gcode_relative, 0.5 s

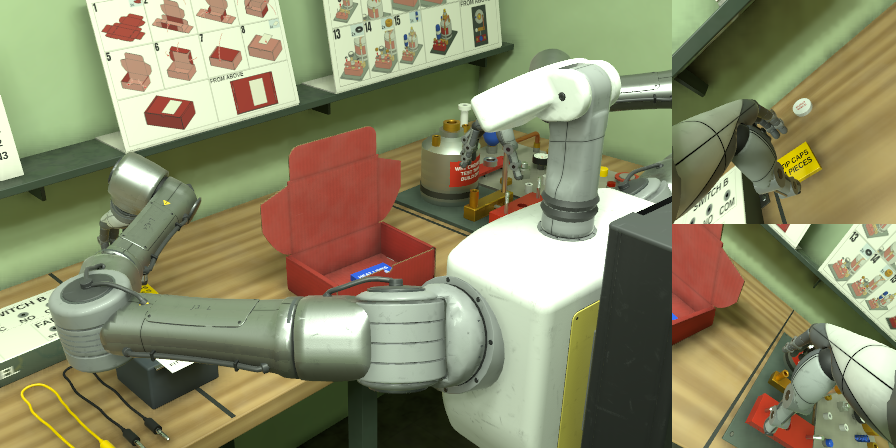R 551 -428 957, 0 0 -100, 99 13 0, 104, tips 9 -10 133, 25 110 136, 6 113 135, -12 114 131. L 790 243 868, -1 0 -100, -100 3 1, 75, tips 11 -5 134, 25 -97 135, 7 -97 135, -11 -97 132. Base. Camera -480 759 1573, 72 -55 -43, -62 -79 -2

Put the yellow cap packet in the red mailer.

T1 G91 G1 X-0.2 Y-0.4 Z-0.1
T2 G91 G1 X0.5 Y4.1 Z-24.7 A0.0 B0.2 C0.8 S75.4
